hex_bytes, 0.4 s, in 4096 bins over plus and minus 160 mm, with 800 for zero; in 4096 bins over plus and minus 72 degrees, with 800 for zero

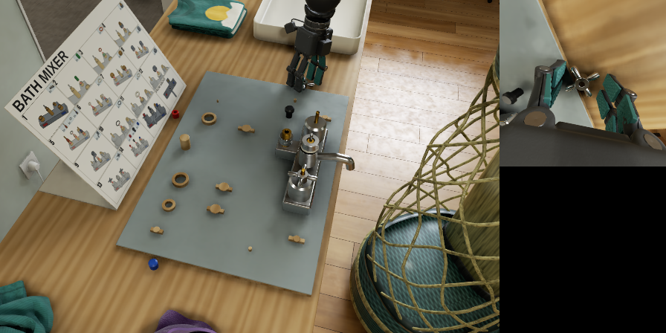R 153 771 928, -10 98 -17, 78 18 60, 63. Camera 797, 0 78 63, 100 0 0

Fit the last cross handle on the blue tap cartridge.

8018007F8800800800D20
